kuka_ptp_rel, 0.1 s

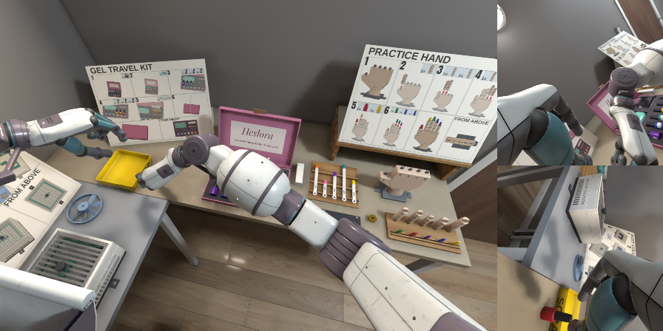R joints 47 -1 -68 83 74 -51 -112, 478 427 89, 40 68 -62, -86 51 0, 18, tips 21 31 153, 23 85 154, 9 54 93. L joints 107 111 -118 125 128 -20 -60, 441 457 265, 35 -24 -91, -75 51 -42, 19, tips 21 -30 153, 23 -85 155, 8 -54 93. Torso joints 552. Base. Head 13 54. Camera 121 16 742, 57 13 -81, 22 -98 0

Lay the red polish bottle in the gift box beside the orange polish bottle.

R: PTP_REL {A1 -0.05, A2 -0.85, A3 -0.05, A4 -1.94, A5 0.52, A6 0.39, A7 -1.40}
R: GRIP(18.8)
L: PTP_REL {A1 0.12, A2 0.00, A3 -0.10, A4 -0.09, A5 0.12, A6 -0.07, A7 -0.13}
L: GRIP(18.5)
